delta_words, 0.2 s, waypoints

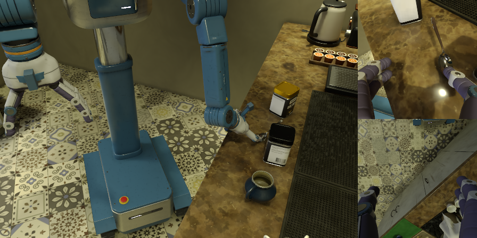R -262 382 466, 0 100 0, 94 0 34, 126, tips 0 -75 146, 12 74 147, -12 74 147. L 255 718 830, 58 65 50, 50 21 -84, 88, tips 0 54 145, 12 -51 147, -12 -52 146. Camera 1547, 0 63 78, 100 0 0

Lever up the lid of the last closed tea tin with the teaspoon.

R down 1 tipaway 0 L left 15 down 1 near 3 tipaway 1 ccw 7 tipleft 1 close 1t500498500i500500500m500499500
